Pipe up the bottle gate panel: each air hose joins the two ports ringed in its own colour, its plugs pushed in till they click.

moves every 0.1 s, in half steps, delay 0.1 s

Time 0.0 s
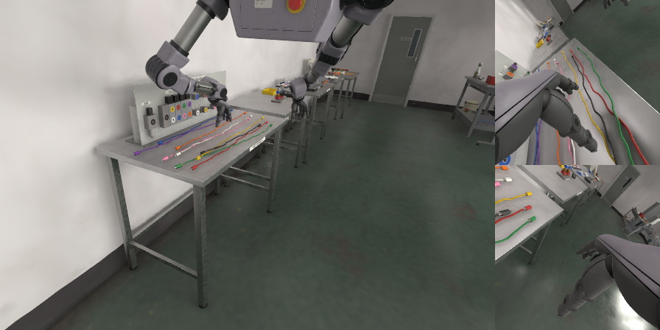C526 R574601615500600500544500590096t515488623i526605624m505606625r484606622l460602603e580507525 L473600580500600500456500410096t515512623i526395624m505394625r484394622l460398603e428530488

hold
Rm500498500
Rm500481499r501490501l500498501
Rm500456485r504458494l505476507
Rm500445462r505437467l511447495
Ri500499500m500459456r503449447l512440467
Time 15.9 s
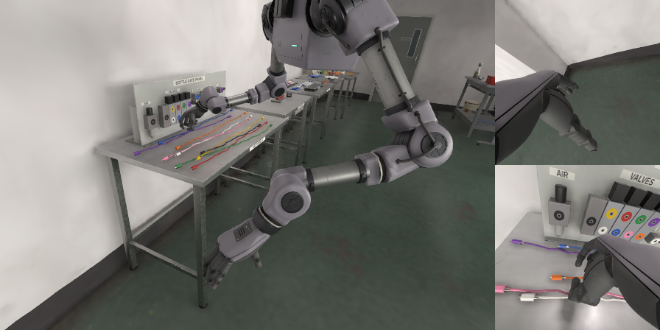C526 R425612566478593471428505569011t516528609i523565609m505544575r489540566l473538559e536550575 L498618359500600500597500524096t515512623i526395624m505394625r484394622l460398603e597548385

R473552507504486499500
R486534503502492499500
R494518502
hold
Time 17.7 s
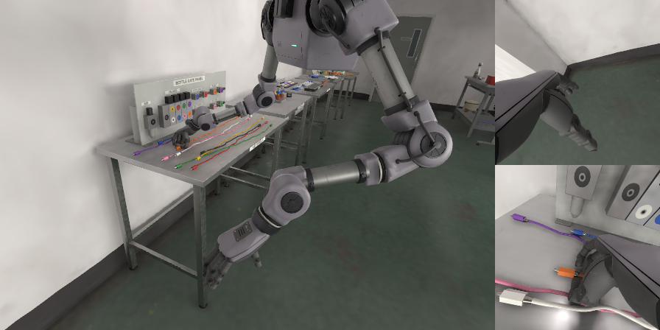C526 R418635565483594469420505559012t516527608i522565609m505544575r489540566l473538559e522559559 L498618359500600500597500524096t515512623i526395624m505394625r484394622l460398603e597548385

Rt500510497i499492496r500500497
Rt501513497i499491496m500500497r500500497l500500497
Rt501512497m500500497r500500497
R501504502t501510497i500495499m500500497r500500497l500500498
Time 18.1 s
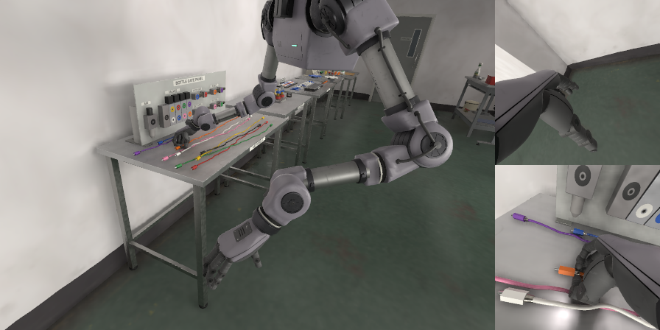C526 R418635565483594469420505559001t517533606i522555605m505544571r489540563l473538557e522560559 L498618359500600500597500524096t515512623i526395624m505394625r484394622l460398603e597548385

R503488503501508502500t500509498i500496500m500500497r500500497l500500498
R505472502501520502500i500495499m500500497r500500497l500500498
R507462506499538503500m500500497r500501497l500501498
R509458507500554504500i500494498m500500497r500501497l500501498
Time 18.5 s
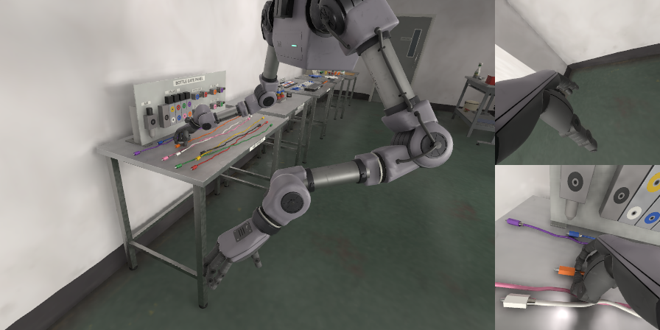C526 R418631566480594471426505567000t516537607i522555607m505544567r489540559l473538554e524559559 L498618359500600500597500524096t515512623i526395624m505394625r484394622l460398603e597548385

R512460508500564504500t501506498i500495499m500500497l500501498
R515466509500564504500t501507498i500494498r500501498l500501498
R514470514500564504500t501509496i499492496m500501498
R515474516499562503500t501511495i499491495r500502499l500501499
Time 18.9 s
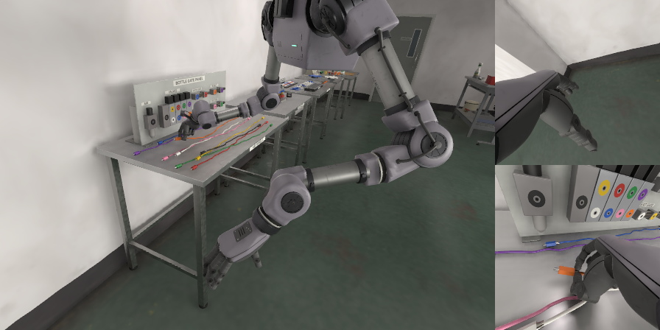C526 R421623568466592484464503593000t516537608i522555608m505544564r488541556l472539552e527561555 L498618359500600500597500524096t515512623i526395624m505394625r484394622l460398603e597548385

R515478516499562503500i499490495
R516478517499564503500
R516482519499564503500t502511494i499490494
R515484522499564503500t502512494i499490494
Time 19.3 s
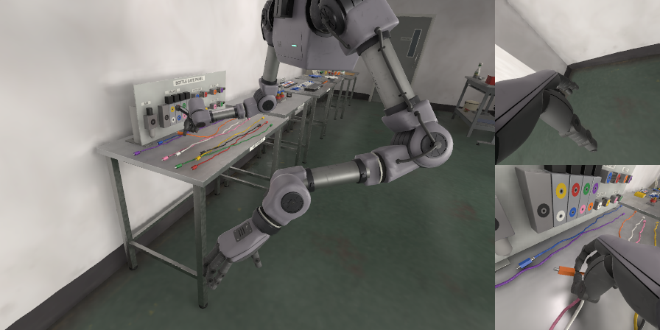C526 R424618573459591500510504599000t515538608i522554609m505545563r488543555l472540551e523563550 L498618359500600500597500524096t515512623i526395624m505394625r484394622l460398603e597548385

R516486524499564503500
R518486527499564503500
R517488532498564501500
R521488541498560501500
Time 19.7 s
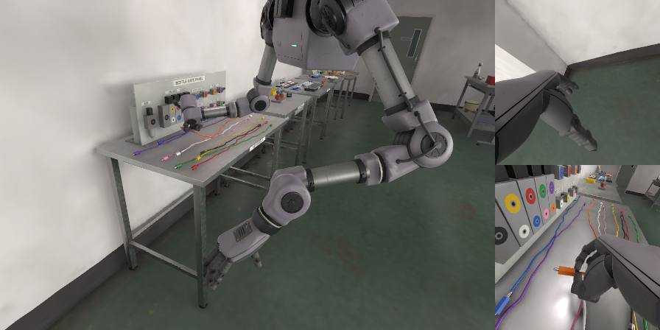C526 R428615579461590519555506584000t515538608i522554609m505545563r488543555l472540551e515563547 L498618359500600500597500524096t515512623i526395624m505394625r484394622l460398603e597548385

R527488567500540500500
R537488593500518500500t502510495i499491495
R539492612t501506497i499494497
R531496615t501505498i500495498
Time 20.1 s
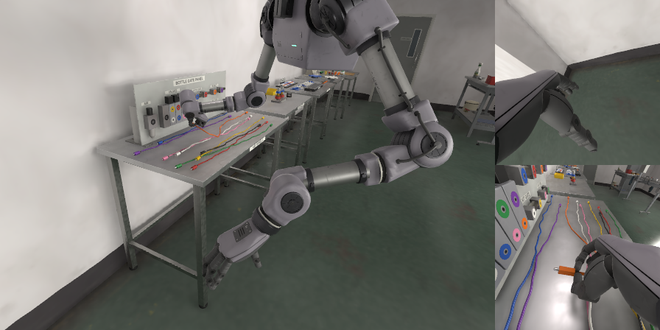C526 R434612595466590528573507567000t515538608i522554609m505545563r488543555l472540551e511559557 L498618359500600500597500524096t515512623i526395624m505394625r484394622l460398603e597548384

R520500613t501506497
R512502614t501507496i499493496
R500504601t501509496i499492496
R491504584t502510495i500491495
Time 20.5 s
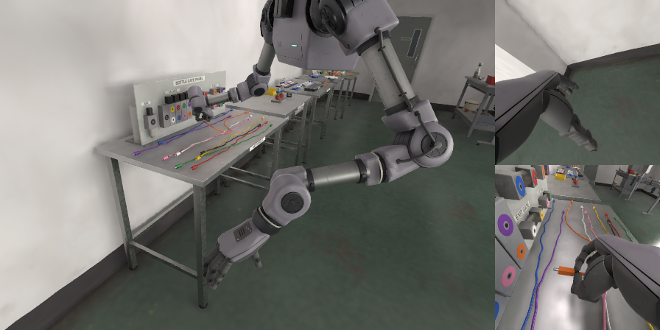C526 R438613620466590527573507568000t515538608i522554609m505545563r488543556l472540551e514550574 L498618359500600500597500524096t515512623i526395624m505394625r484394622l460398603e597548384

R486504555t502511494i499490494
R486504534t502513493i499489493
R493502514
Rt502509496i500492496
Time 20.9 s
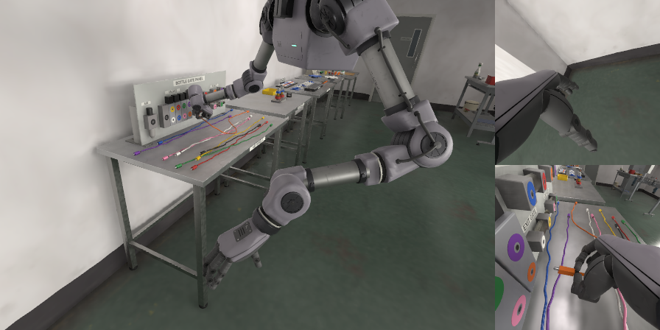C526 R435614631466590527573507568000t515538608i521554610m505545563r488543556l472540551e508547577 L498618359500600500597500524096t515512623i526395624m505394625r484394622l460398603e597548385

Rt502506497i500495497
hold
hold
hold
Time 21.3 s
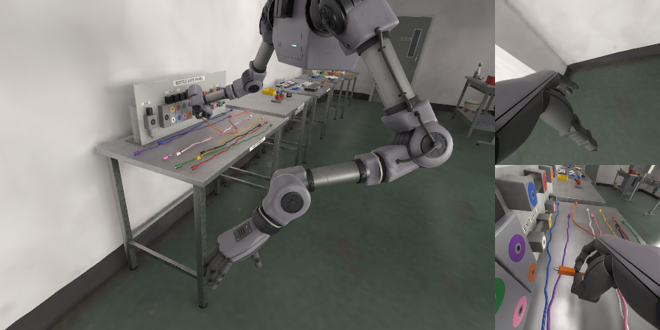C526 R435613631466590527573507568000t515538609i521554610m505545563r488543556l472540551e508547577 L498618359500600500597500524096t515512623i526395624m505394625r484394622l460398603e597548385

R492502501
R484504502
R473506507
R467506509
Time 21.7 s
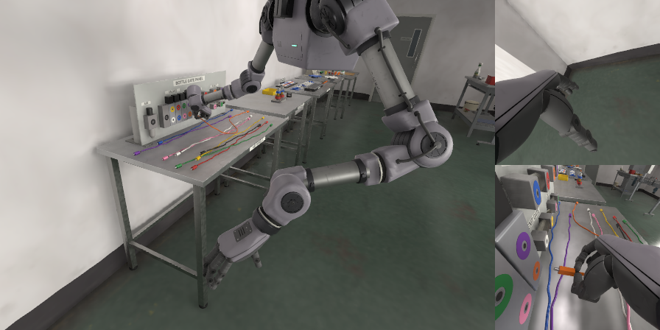C526 R433614632466590527573507568000t515538609i521554610m505545563r488543556l472540551e505547575 L498618359500600500597500524096t515512623i526395624m505394625r484394622l460398603e597548385

R468502511i499494497
R476498510
R486498508
R493496503
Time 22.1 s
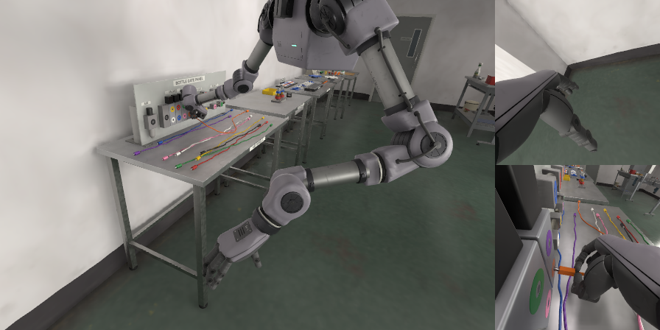C526 R427615634466590527573507568000t515538608i521554610m505545563r488543556l472540551e496547571 L498618359500600500597500524096t515512623i526395624m505394625r484394622l460398603e597548385

R496488500
R496482501t502507497i500493496
R497478503t502508496i500492495
R495478504t502510495i499491494
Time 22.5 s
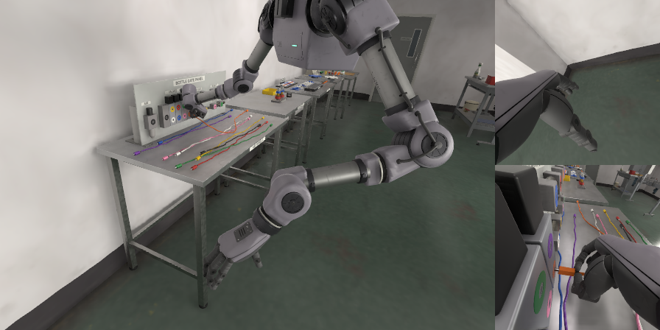C526 R427613634466590527573507568000t515538609i521554610m505545563r488543556l472540551e496546572 L498618359500600500597500524096t515512623i526395624m505394625r484394622l460398603e597548385

R493484503t502511495i499490494
R493490503t503512494i499489493
Rt503512493
Ri499488492
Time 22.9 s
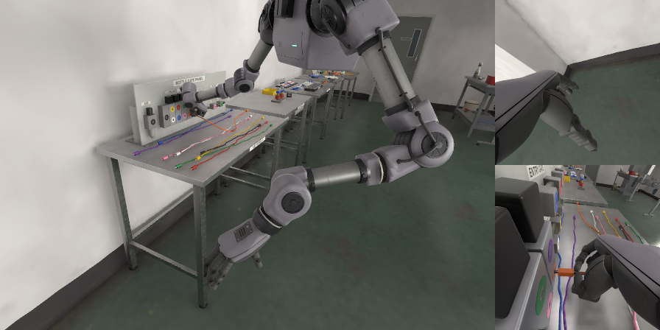C526 R427611634467590527573507568000t514538609i522554610m505545563r488543556l472540551e497546573 L498618359500600500597500524096t515512623i526395624m505394625r484394622l460398603e597548385

hold
hold
R487494505
R482492509
R478490509
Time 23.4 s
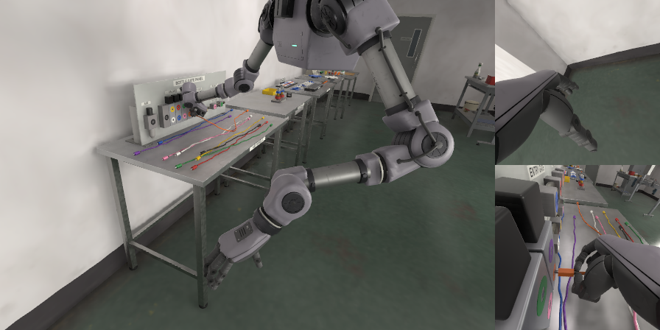C526 R427611634467590527574507567000t514538609i522554610m505545563r488543556l472540551e497546573 L498618359500600500597500524096t515512623i526395624m505394625r484394622l460398603e597548385

R474488510
R470486512
R466484512
R462482513
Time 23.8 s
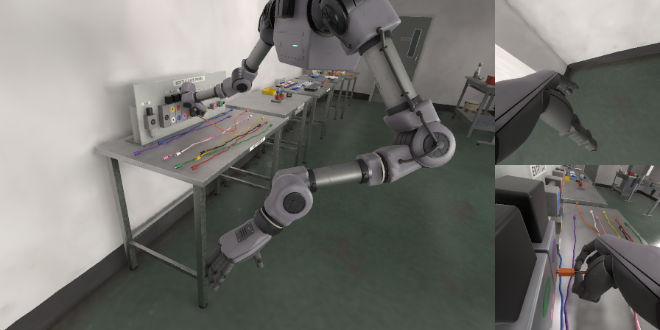C526 R426611635468591527574506567000t514539608i522555609m505545563r488543556l472540551e494545572 L499618359500600499597500524096t515512623i526395624m505394625r484394622l460398603e597548385

R457480511501498504500
hold
R466484512
R478488509
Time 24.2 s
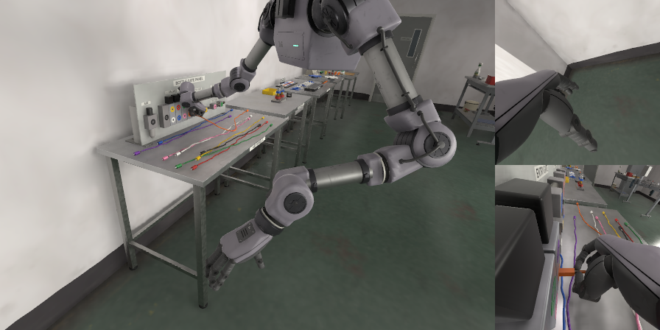C526 R425611635468591528575506566000t514540608i522556609m505545563r488543556l472540551e491544571 L499618359500600499597500524096t515512623i526395624m505394625r484394622l460398603e597548385

R490492506
R500498504
R507502501
R509502501
